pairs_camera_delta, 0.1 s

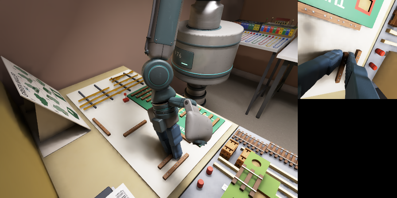R 83 163 488, 26 92 30, 62 8 -78, 13. Base. Camera 1126, -2 -80 -60

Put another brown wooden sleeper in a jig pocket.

position x=-1 y=+1 z=+2 rotation rx=-0.1 ry=+0.0 rz=+0.1 grip=+1 | base forward=+0 left=+0 turn_left=+0.0
